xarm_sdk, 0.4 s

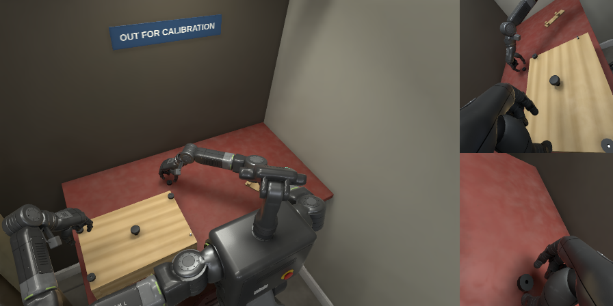R 620 73 892, 0 0 -100, 69 72 0, 27, tips 15 18 124, 16 76 126, 6 43 74, -10 40 66, -22 39 59. L 337 479 1102, 0 0 -100, -41 91 0, 28, tips 15 -17 124, 15 -77 126, 7 -43 74, -10 -40 66, -22 -39 60. Base. Camera -318 369 2026, 59 -41 -69, -49 -87 9
right.set_servo_cartesian([619.5, 72.9, 891.9, -179.7, 0.0, 136.0])
right.set_gripper_position(241)
right.move_thumb(14.5, 17.6, 124.1)
right.move_index(15.5, 76.3, 125.6)
right.move_middle(6.2, 43.4, 74.3)
right.move_ring(-9.7, 39.8, 65.8)
right.move_little(-21.5, 39.4, 59.4)
left.set_servo_cartesian([337.3, 479.4, 1102.3, 179.8, -0.2, -155.6])
left.set_gripper_position(247)
left.move_thumb(15.4, -17.1, 124.3)
left.move_index(14.6, -76.8, 125.5)
left.move_middle(6.5, -43.3, 74.0)
left.move_ring(-9.6, -40.2, 65.7)
left.move_little(-21.7, -38.8, 59.7)
base.move(0.0, 0.0, 0.0)

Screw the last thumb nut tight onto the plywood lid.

right.set_servo_cartesian([619.4, 72.8, 876.2, -180.1, 0.1, 134.6])
right.set_gripper_position(243)
right.move_thumb(13.8, 16.9, 124.6)
right.move_index(15.5, 76.2, 125.6)
right.move_middle(6.4, 43.8, 73.9)
right.move_ring(-9.8, 39.8, 65.9)
right.move_little(-20.9, 39.4, 58.8)
left.set_servo_cartesian([337.3, 479.4, 1102.2, 179.8, -0.2, -155.7])
left.set_gripper_position(248)
left.move_thumb(15.7, -17.4, 124.5)
left.move_index(14.6, -76.6, 125.6)
left.move_middle(6.5, -43.2, 73.7)
left.move_ring(-9.7, -40.3, 65.8)
left.move_little(-21.5, -38.8, 59.7)
base.move(-0.1, 0.1, 0.0)
